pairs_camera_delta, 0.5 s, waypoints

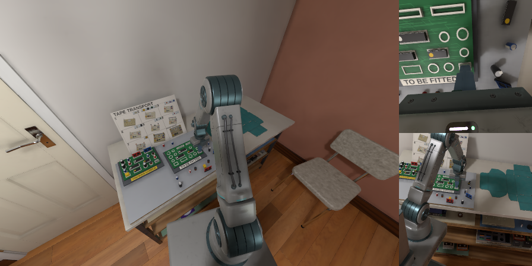R 2 106 860, -1 72 70, 84 -38 40, 0. Base. Camera 727, 0 -72 -69

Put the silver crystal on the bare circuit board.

position x=+0 y=+18 z=+16
